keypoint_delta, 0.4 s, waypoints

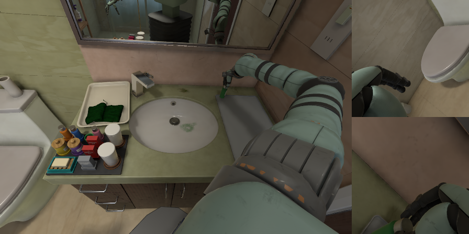R 299 482 667, 0 100 0, 3 0 100, 16, tips 13 25 104, 18 53 106, 3 54 105. L -487 463 -68, 0 100 0, 97 0 -24, 81, tips 13 10 103, 18 -89 104, 3 -90 105. Base. Head -46 45. Camera 601, 5 75 66, 100 -7 0

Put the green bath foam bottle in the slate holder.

R408490458506499515494499484t501509497i499493498m500497499 L499500499501501501501501501 B500500500
